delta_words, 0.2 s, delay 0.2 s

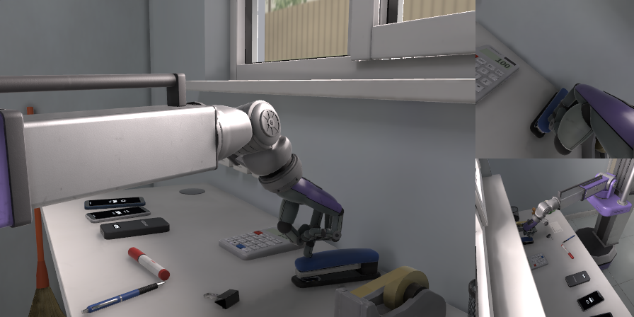R 112 262 723, 0 100 0, 91 0 43, 0, tips 21 45 80, 18 48 119, 6 36 87, -8 31 78, -20 32 71. Camera 314, 0 16 99, 100 0 0

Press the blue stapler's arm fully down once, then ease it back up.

R up 5 tipaway 0t500501501i499505501m500500500r500500500l500500501
